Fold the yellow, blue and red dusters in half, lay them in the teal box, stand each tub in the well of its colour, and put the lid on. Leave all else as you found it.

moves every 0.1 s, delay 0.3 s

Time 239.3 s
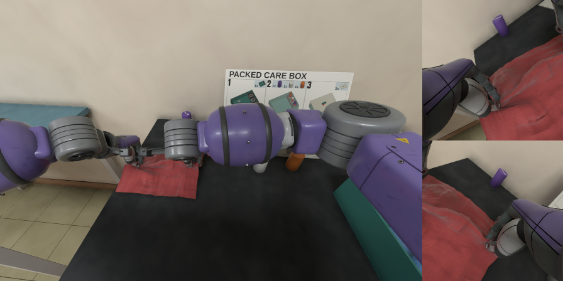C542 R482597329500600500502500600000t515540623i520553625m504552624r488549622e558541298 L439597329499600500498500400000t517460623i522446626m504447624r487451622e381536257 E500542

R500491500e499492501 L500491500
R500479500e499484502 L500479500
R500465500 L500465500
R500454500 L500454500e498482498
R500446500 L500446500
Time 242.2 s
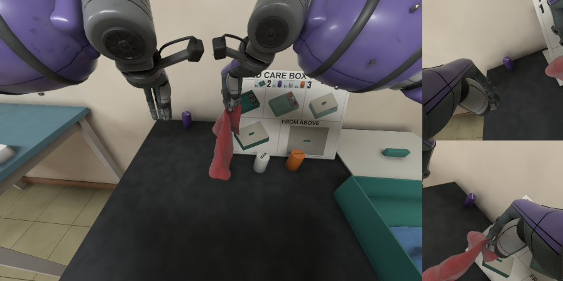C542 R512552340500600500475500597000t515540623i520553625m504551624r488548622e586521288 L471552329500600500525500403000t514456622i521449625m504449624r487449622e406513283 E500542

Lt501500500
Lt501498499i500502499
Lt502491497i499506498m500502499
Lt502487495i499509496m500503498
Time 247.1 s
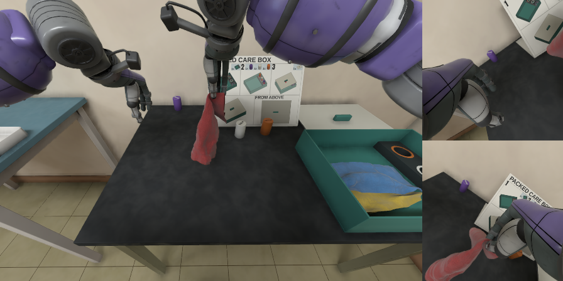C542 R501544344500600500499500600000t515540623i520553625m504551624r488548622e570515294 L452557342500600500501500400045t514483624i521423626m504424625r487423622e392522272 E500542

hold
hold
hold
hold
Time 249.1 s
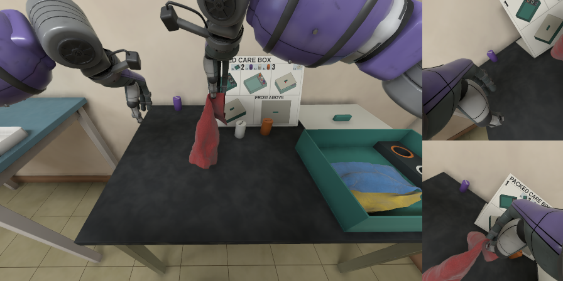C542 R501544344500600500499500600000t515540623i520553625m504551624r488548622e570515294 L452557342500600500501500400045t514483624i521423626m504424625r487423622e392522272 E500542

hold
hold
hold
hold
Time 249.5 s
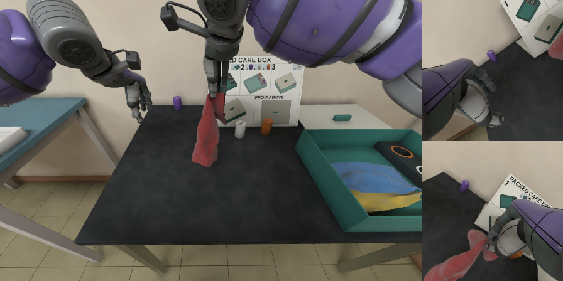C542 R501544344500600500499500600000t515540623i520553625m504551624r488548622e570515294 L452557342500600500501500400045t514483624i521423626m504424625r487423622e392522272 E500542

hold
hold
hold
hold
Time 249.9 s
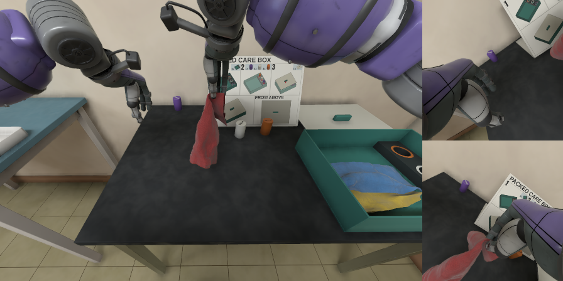C542 R501544344500600500499500600000t515540623i520553625m504551624r488548622e570515294 L452557342500600500501500400045t514483624i521423626m504424625r487423622e392522272 E500542

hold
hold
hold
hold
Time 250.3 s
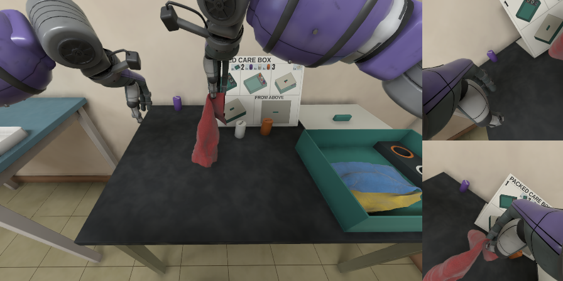C542 R501544344500600500499500600000t515540623i520553625m504551624r488548622e570515294 L452557342500600500501500400045t514483624i521423626m504424625r487423622e392522272 E500542

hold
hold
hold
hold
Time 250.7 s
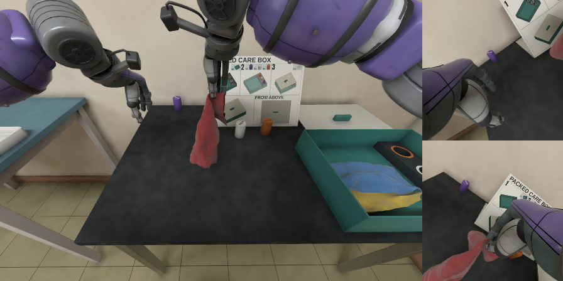C542 R501544344500600500499500600000t515540623i520553625m504551624r488548622e570515294 L452557342500600500501500400045t514483624i521423626m504424625r487423622e392522272 E500542

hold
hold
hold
R500501501
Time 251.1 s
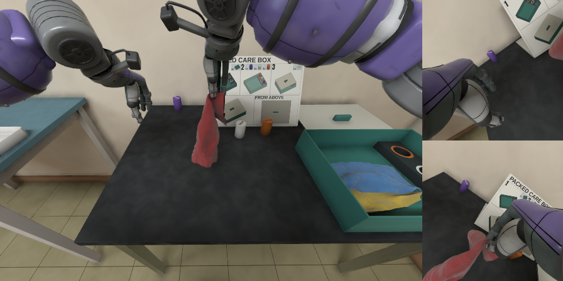C542 R501544344500600500499500600000t515540623i520553625m504551624r488548622e570515294 L452557342500600500501500400045t514483624i521423626m504424625r487423622e392522272 E500542

R502508506 L501500501
R505516512 L503501502
R510523513 L506503501
R513528509 L508505499
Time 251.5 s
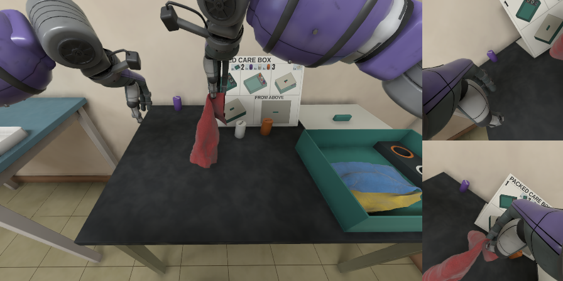C542 R501544344500600500499500600000t515540623i520553625m504551624r488548622e570515294 L452557342500600500501500400045t514483624i521423626m504424625r487423622e392522272 E500542

R515531503 L511507496
R515530497 L513509494
R516530494e520514493 L515509492
R518529493e520512492 L516509491
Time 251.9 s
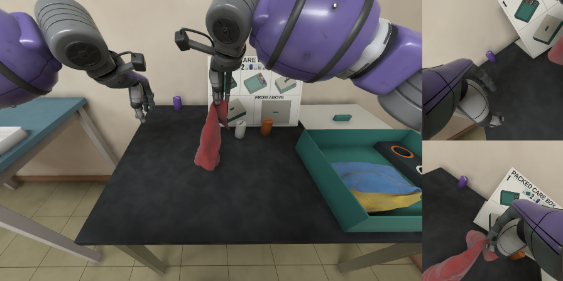C542 R504553349500600500499500600000t515540623i520553625m504551624r488548622e573520294 L454558342500600500501500400045t514483624i521423626m504424625r487423622e393522273 E500542

R520527492 L518509490
R521527491 L519509490
R522525490 L521509489
R523524490 L521510488
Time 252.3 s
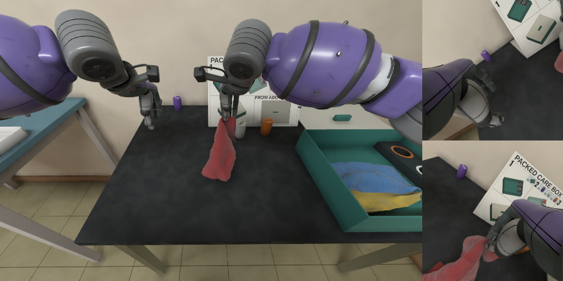C542 R511566347500600500499500600000t515540623i520553625m504551624r488548622e581527292 L460562339500600500501500400045t515483624i521423626m504424625r487423622e395523276 E500542

R523524489 L522509487e511500510
R523523489 L522508487e514498511
R524521489 L523508487e516499512
R526520489 L525508486
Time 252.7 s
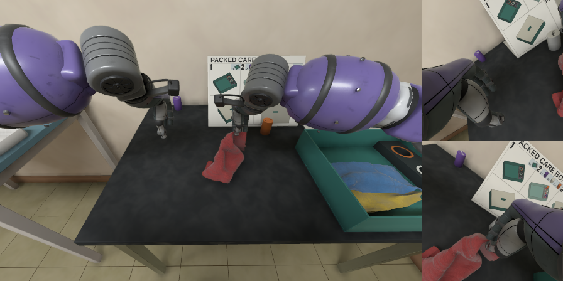C542 R521577343500600500499500600000t515540623i520553625m504551624r488548622e590533286 L469566334500600500501500400045t514483624i521423626m504424625r487423622e399524279 E500542

R527519488 L526508486
R527518487 L528508484
R528516486 L529507484
R529515486 L529506484
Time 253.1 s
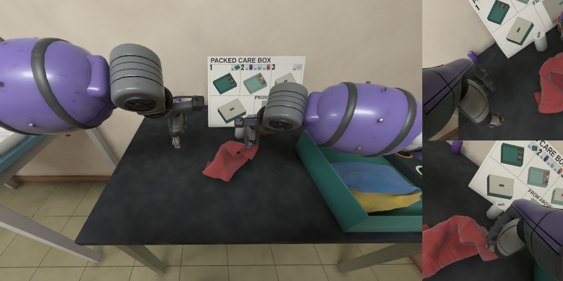C542 R531586338500600500499500600000t515540623i520553625m504551624r488548622e599537279 L479570328500600500501500400045t515483624i521423626m504424625r487423622e405525284 E500542

R528514487e519499475 L529505484e528498515
R529515487 L530506483
R528514487 L529505484
R527514486 L528506484
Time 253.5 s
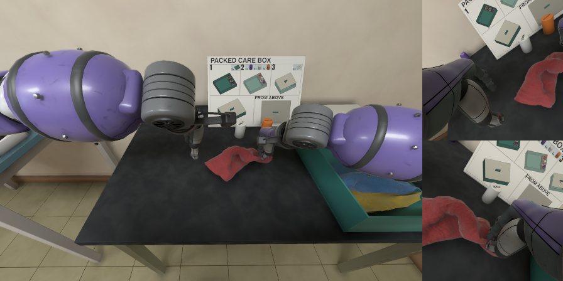C542 R543593332500600500499500600000t515540623i520553625m504551624r488548622e609540269 L491573322500600500501500400045t514483624i521423626m504424625r487423622e415526291 E500542

R523512489 L525505487
R519510491 L520504489
R510505495 L510502494
L503501498
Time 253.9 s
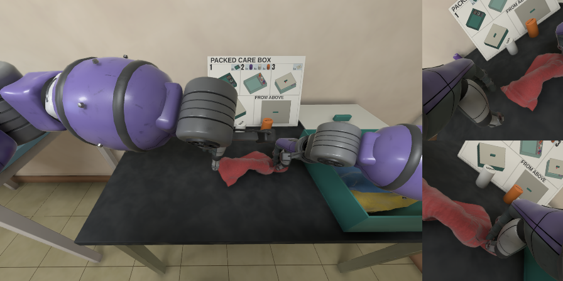C542 R555599327500600500499500600000t515540623i520553625m504551624r488548622e616540258 L503575315500600500501500400045t514483624i521423626m504424625r487423622e427526296 E500542

R500500500
hold
hold
hold
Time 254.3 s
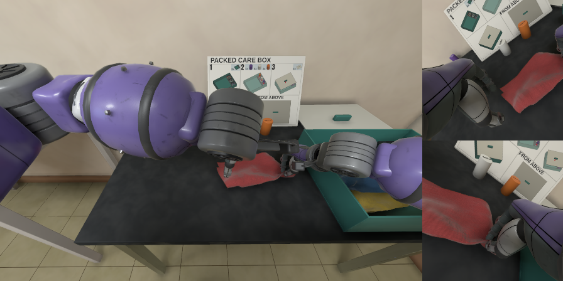C542 R560602324500600500499500600000t515540623i520553625m504551624r488548622e618540252 L509576311500600500501500400045t514483624i521423626m504424625r487423622e434527298 E500542

R500500501
hold
hold
hold
hold
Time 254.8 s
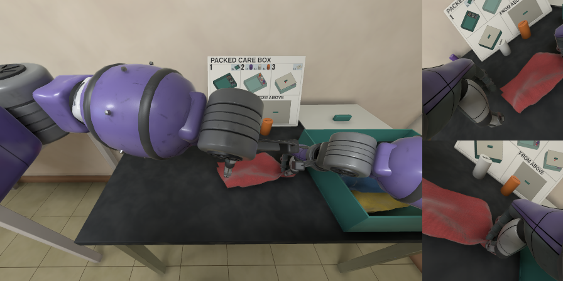C542 R560602324500600500499500600000t515540623i520553625m504551624r488548622e618540252 L509576311500600500501500400045t514483624i521423626m504424625r487423622e434527298 E500542

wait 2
L505509502e506501501
L509519505501499501500
L513528507501498501500
L515532509502497500500
L515534508502497500500
L513535506e516519501
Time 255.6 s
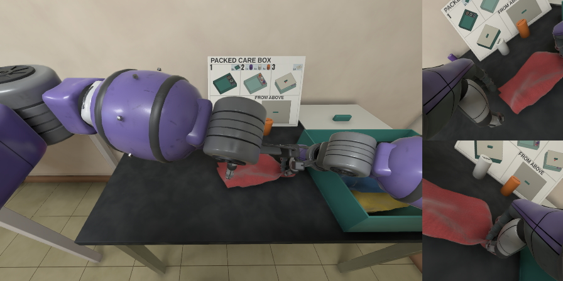C542 R560602324500600500499500600000t515540623i520553625m504551624r488548622e618540253 L511580313500600501501501400045t515483624i521423626m504424625r487423622e436528298 E500542

L510536505501499500500e512518500
L506533503e507517499
L502527501e504515498
L500520500e502512498
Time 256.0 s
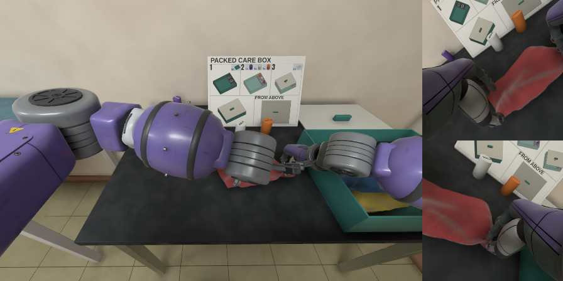C542 R560602324500600500499500600000t515540623i520553625m504551624r488548622e618540253 L517594316499600502505502400045t515483624i521423626m504424625r487423622e444537299 E500542

R500500500 L500510500e501506499
Le501502500
L500501500t501500500
Lm501499500
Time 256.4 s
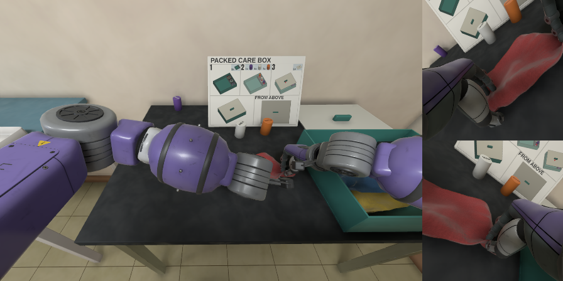C542 R560602324500600500499500600000t515540623i520553625m504551624r488548622e618540253 L518606317499600503505503400045t514483624i521423626m504424625r487423622e446543299 E500542

hold
hold
L500501500500499500500t502500500
hold
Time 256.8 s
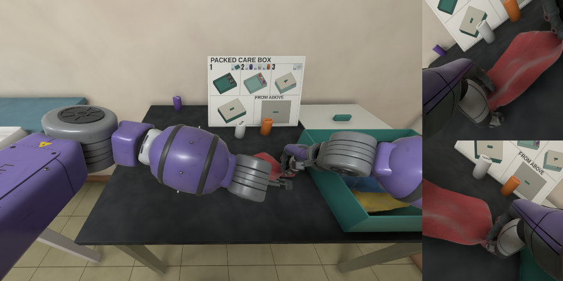C542 R560602324500600500499500600000t515540623i520553625m504551624r488548622e618539253 L518606317499600503505503400045t514483624i521423626m504424625r487423622e446543299 E500542

Lt501498500i500504499m500502500r500503500
L500501502t501495500i500506499m499505500r500506500
L500501503i500505500
L500501504i500504500m500505500r500506500
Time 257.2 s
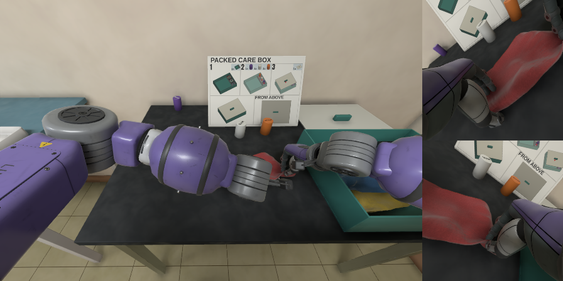C542 R560602324500600500499500600000t515540623i520553625m504551624r488548622e618539253 L518606317499600503506503400045t514483624i521423626m505423625r487423622e446543299 E500542

L500501505t501495500i500503500m500505500r500506500
L499501505i500504500m500505500r500506500
L499501505t501495500m500505500r500506500
L499501505t501494500i500503500m500505500r500506500
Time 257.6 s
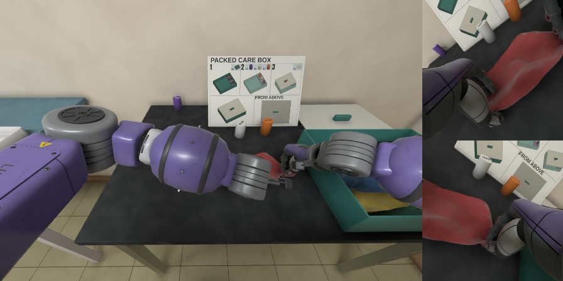C542 R560602324500600500499500600000t515540623i520553625m504551624r488548622e618539253 L518606318499600503506503400039t514482624i521429625m504428625r487429622e446543299 E500542

L499501505t501493500i500504500m500505500r500506500
L499502505m500505500r500506500
L499501505t500492499i500504500m500505500r500506500
L499501505t500491499i500504500m500505500r500506500
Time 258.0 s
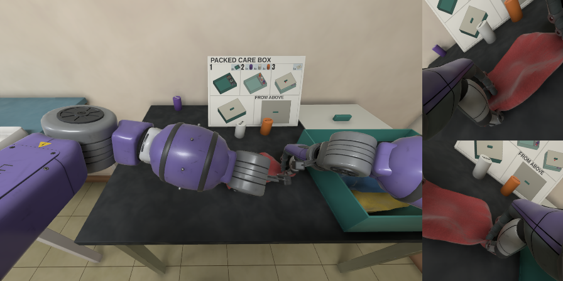C542 R560602324500600500499500600000t515540623i520553625m504551624r488548622e618539253 L518606319499600503506503400033t515481625i521433625m504434625r487437622e446543299 E500542

L500502505t500492499i500504500m500505500r500506500
L500501504t500494500i500504500m500504500r500506499
L500501504t501493500i500504500m500504500r500506499
L499502504t500493500i500504500m500504500
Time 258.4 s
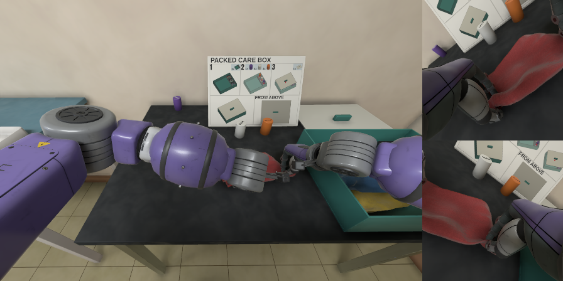C542 R560602324500600500499500600000t515540623i520553625m504551624r488548622e618539253 L518606321499600503506503400021t515476624i521439625m504441625r487445622e446543299 E500542

L499502504t501492499i500504500m500504500
L499502504t501490499i500504500m500505500
Lt501490499i500504500m500505500
L500501501t500492499i500504500m500504500
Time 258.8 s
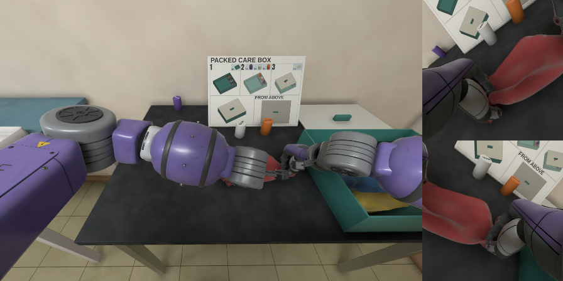C542 R560602324500600500499500600000t515540623i520553625m504551624r488548622e618539253 L518606322499600503506503400014t514474625i521444625m504446625r487452621e446543299 E500542

L500501500t500493500i500504500m500502501
Lt500497499i500505499m500499500
L499502500t501492498i500504499m501502499
Lt501484495i499508497m501506498
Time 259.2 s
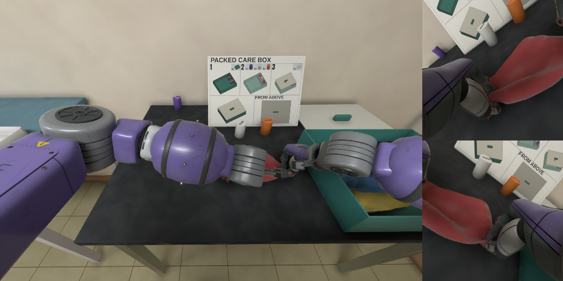C542 R560602324500600500499500600000t515540623i520553625m504551624r488548622e618539253 L518606323499600503506503400003t515467625i521448626m504450625r487452621e446543299 E500542

Lt502477492i499510495m501508497
Lt502475492i499511496
hold
hold
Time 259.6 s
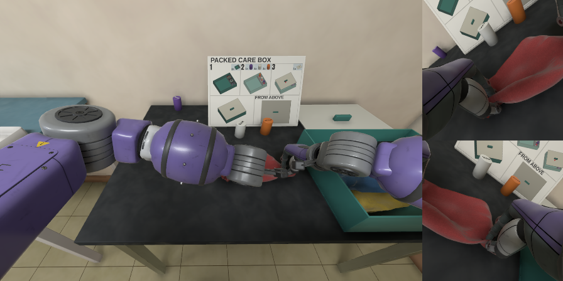C542 R560602324500600500499500600000t515540623i520553625m504551624r488548622e618539253 L518606324499600503506503400002t515467625i521450625m504450626r487452621e446543299 E500542

Lt502476491i497512495m500509496
hold
R500499501 L500502500
L499501500
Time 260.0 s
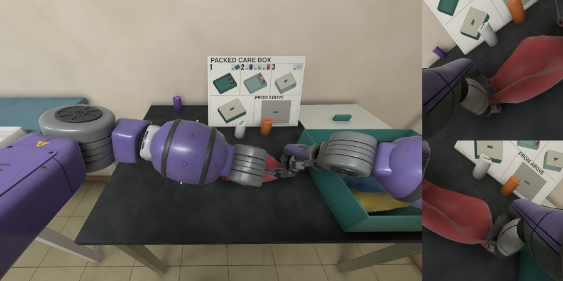C542 R560602324500600500499500600000t515540623i520553625m504551624r488548622e618539253 L518606324499600503506503400000t515466626i521451625m504450626r487452621e445543299 E500542

R500498500 L499500499t503475491
R500497500 L499498499
R500492500 L500490501499501500500
R500485501 L500480502499502499500
R500479501 L500471503499503499500
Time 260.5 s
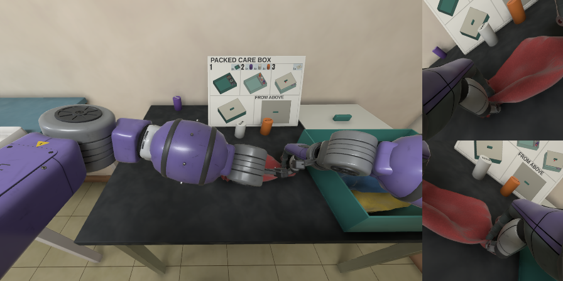C542 R560601324500600500499500600000t515540623i520553625m504551624r488548622e618539252 L518606323499600503506503400000t515466626i519451625m503451626r487452621e446543299 E500542

R500474502 L499466503498503500500e494480501
R500473502 L499466503498503500500e495477501
R500470502500501500500 L500465503e496478501
R500469501e500489500 L500466502499501500500e497481501
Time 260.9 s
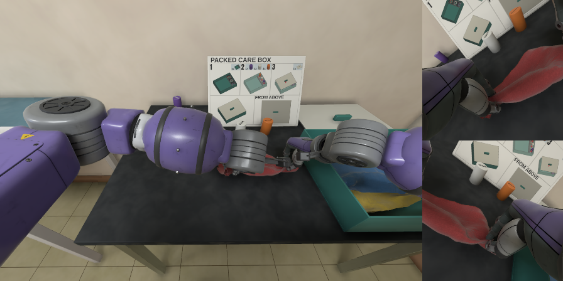C542 R560594325500600500499500600000t515540623i520553625m504551624r488548622e619538252 L518597324500600502503502400000t515465625i519451625m503451626r487452621e444539299 E500542

R501467501 L500464502e499482500
R501467501 L499466502e498480499
R500467501 L500467501
R500465502 L500465501
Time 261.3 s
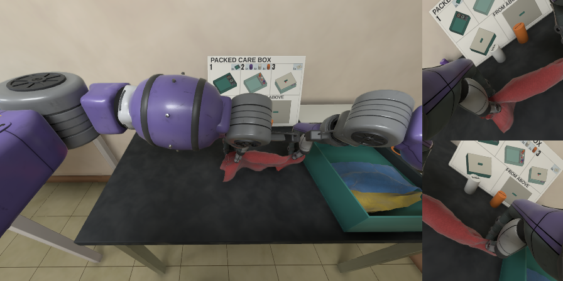C542 R560581325500600500500500600000t515540623i520553625m504551624r488548622e619534252 L518582325500600500500500400000t515465625i519451625m503451626r487452621e442530299 E500542

R500467502 L500467501
R500466501 L500466502
R500467501 L500467501
R500472501 L500472501
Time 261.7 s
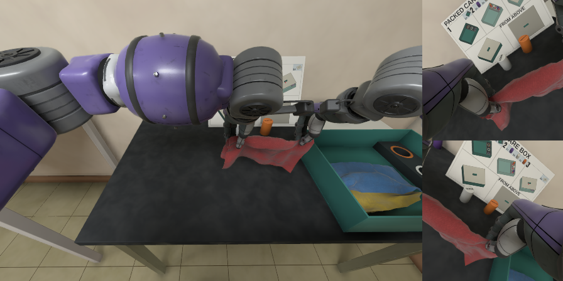C542 R560567326500600500500500600000t515540623i520553625m504551624r488548622e619529253 L518568326500600500500500400000t515465625i519451625m503451626r487452621e442523299 E500542

R500477501 L500477501e499485497
R500488501 L500488500
R500496500 L500496500
hold
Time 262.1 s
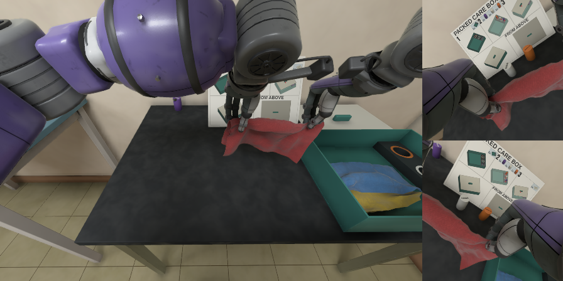C542 R560554326500600500500500600000t515540623i520553625m504551624r488548622e618526255 L518554326500600500500500400000t515465625i519451625m503451626r487452621e442516298 E500542

hold
hold
hold
hold
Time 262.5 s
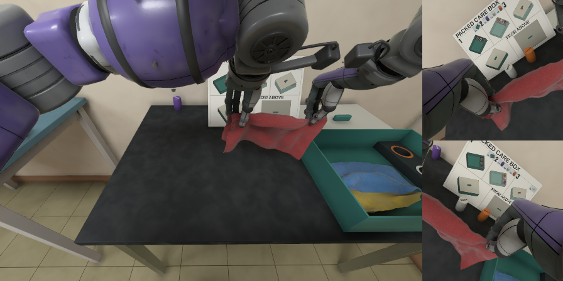C542 R560552326500600500500500600000t515540623i520553625m504551624r488548622e617525256 L518552326500600500500500400000t515465625i519451625m503451626r487452621e442513297 E500542

hold
hold
hold
hold
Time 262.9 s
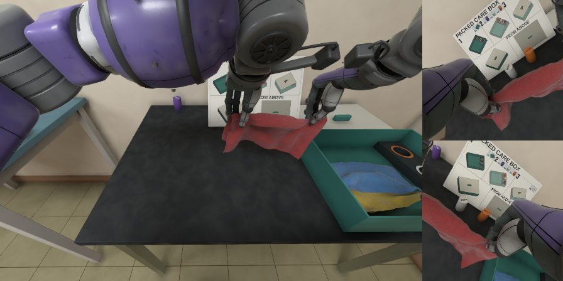C542 R560552326500600500500500600000t515540623i520553625m504551624r488548622e617525256 L518552326500600500500500400000t515465625i519451625m503451626r487452621e442513297 E500542

hold
hold
hold
R499500502 L499500501
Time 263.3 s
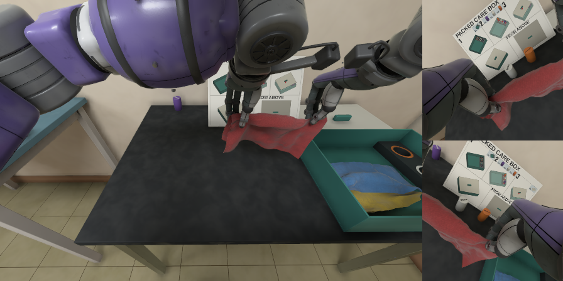C542 R560552326500600500500500600000t515540623i520553625m504551624r488548622e617525256 L518552326500600500500500400000t515465625i519451625m503451626r487452621e442513297 E500542

R496500509500498500500e496496505 L497500505500498500500
R492500517500495500500 L494500511500496500500
R488499526500493500500 L490500517500493500500
R485500533500491500500 L487500521500491500500
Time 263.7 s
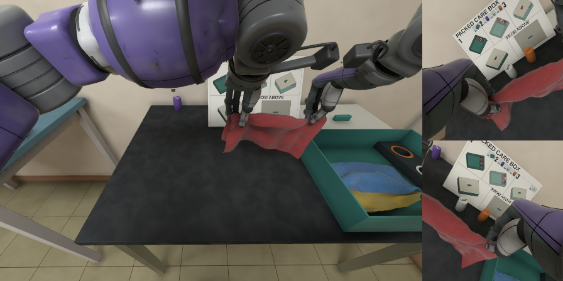C542 R560552327500600500500500600000t515540623i520553625m504551624r488548622e617525256 L517552327500600500501500400000t515465625i519451625m503451626r487452621e442513297 E500542

R483500537501490500500 L487500523500491500500
R483500538501490500500 L487499524501490500500
R483500538500490500500 L486499524501490500500
R483500538500490500500 L486500523500490500500
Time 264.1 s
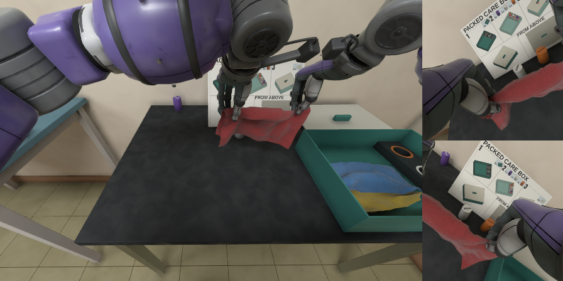C542 R555552339500600499489501599000t515540623i520553625m504551624r488548622e612523264 L513552334500600500511500401000t515465625i519451625m503451626r487452621e442514297 E500542

R483500538501490500500e475497525 L486500523500490500500
R483500537501490500500e473496524 L487500523501490500500e504497500
R483500538501490500500 L487499524501490500500
R483500537501490500500 L487499523500491500500
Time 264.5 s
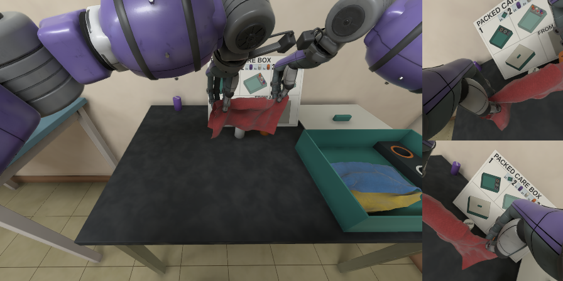C542 R547552355500600499474501596000t515540623i520553625m504551624r488548622e603524276 L507552344500600500526499403000t515465625i519451625m503451626r487452621e442515297 E500542

R485500534501491500500 L488500521500491500500
R486500530501493500500 L489500519501492500500
R489500525501494500500 L491500515501493500500
R491500520501495500500 L492500512500495500500
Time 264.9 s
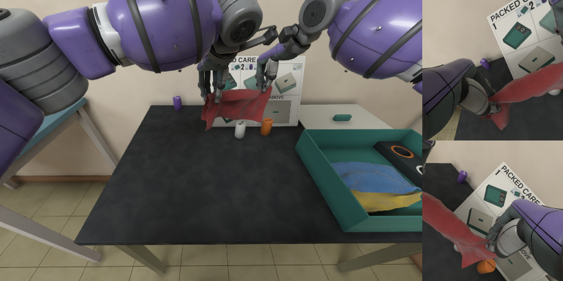C542 R541552369500600499461501592000t515540623i520553625m504551624r488548622e589523287 L502552353500600500538500407000t514465625i519451625m503451626r487452621e444514298 E500542

R495500512
L499500502
L500500500501500500500
hold
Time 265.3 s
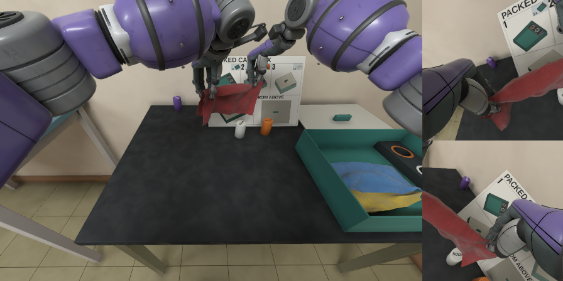C542 R535552381500600500452500588000t515540623i520553625m504551624r488548622e576522294 L498552360500600500548500412000t514465625i519451625m503451626r487452621e446515298 E500542

L500500500
hold
hold
hold
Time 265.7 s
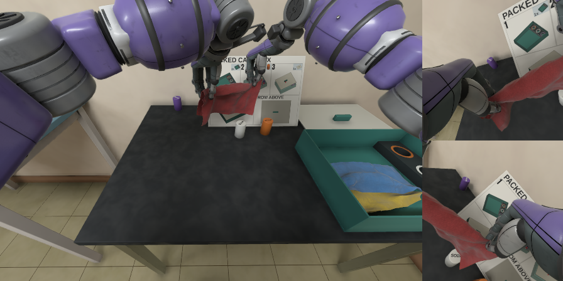C542 R536552381500600500452500588000t515540623i520553625m504551624r488548622e574522294 L498552360500600501548500412000t514465625i519451625m503451626r487452621e446515298 E500542

B501500499
B502497492
B504493479
B507487464
